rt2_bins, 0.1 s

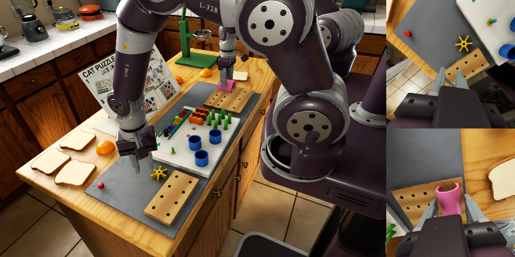R 453 -416 67, -1 1 -100, 1 -100 -1, 66. L 430 233 129, 1 0 -100, -77 -64 -1, 27. Base. Camera 56 564 640, 41 -66 -63, -87 -48 -6

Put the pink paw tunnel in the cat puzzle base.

0 128 128 124 128 128 128 76 128 128 128 128 128 128 182 128 128 128
